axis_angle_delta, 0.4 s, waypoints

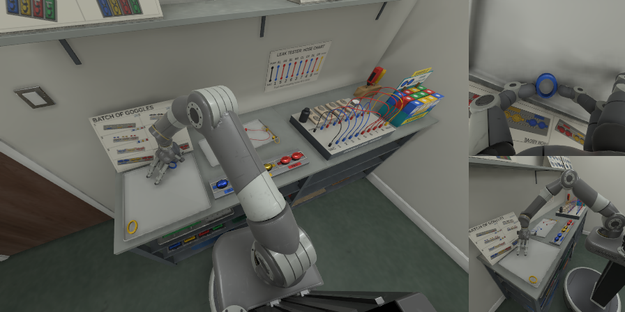R 626 346 832, 11 13 -98, -65 76 3, 39, tips 0 -32 158, 30 124 157, 0 30 160, -30 124 157. Base. Camera 13 139 1592, 61 -15 -78, -24 -97 0

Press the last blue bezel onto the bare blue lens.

position: 0.0 0.0 -0.1; rotation: 0.57 0.76 0.30 0.2; gripper: 2.0; thumb: 0.0 0.3 -0.1; index: 0.0 -0.3 0.2; middle: 0.0 -0.7 -0.2; ring: 0.0 -0.3 0.3
base: 0.0 0.0 0.0
